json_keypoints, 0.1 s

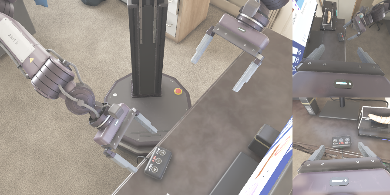R 574 -62 971, 39 68 -62, 87 -49 1, 110. L 469 119 1143, 50 -54 -68, -74 -67 -1, 109. Camera 874 -75 1672, -55 4 -84, 7 100 0
{"right": {"points": [526.9, -143.4, 1045.3, 517.1, -29.9, 970.2, 630.3, -93.8, 971.3]}, "left": {"points": [409.6, 183.9, 1224.3, 421.3, 75.4, 1142.6, 517.3, 162.2, 1143.5]}}

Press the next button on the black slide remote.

{"right": {"points": [512.4, -169.5, 1072.7, 502.2, -56.0, 997.6, 615.6, -119.6, 998.5]}, "left": {"points": [409.4, 183.7, 1224.3, 421.2, 75.2, 1142.7, 517.1, 162.0, 1143.6]}}
